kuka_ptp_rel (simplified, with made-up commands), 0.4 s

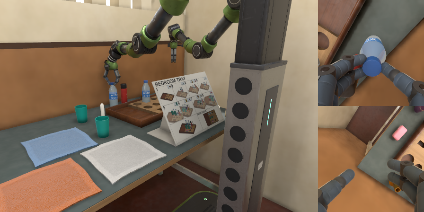R joints 14 40 79 -21 -84 -151, 705 -412 283, 0 0 -100, -69 73 0, 51, tips 0 -35 145, 12 34 147, -12 34 147. L joints -13 50 42 -30 -66 -127, 775 110 166, -2 -2 -100, 83 56 -3, 20, tips 0 22 145, 12 -15 147, -12 -14 146. Torso joints 697. Base. Camera -427 836 448, 69 -66 -31, -69 -72 0

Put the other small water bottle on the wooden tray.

R: PTP_REL {A1 0.01, A2 -0.06, A3 0.10, A4 0.01, A5 -0.02, A6 -0.01}
R: GRIP(51.4)
L: PTP_REL {A1 -0.22, A2 -1.42, A3 10.33, A4 1.37, A5 -7.91, A6 -4.31}
L: GRIP(4.9)
L: SET_thumb({thumb_x 0.0, thumb_y -2.0, thumb_z -1.0})
L: SET_index({index_x 0.0, index_y 2.1, index_z -1.4})
L: SET_middle({middle_x 0.0, middle_y 1.5, middle_z -0.5})
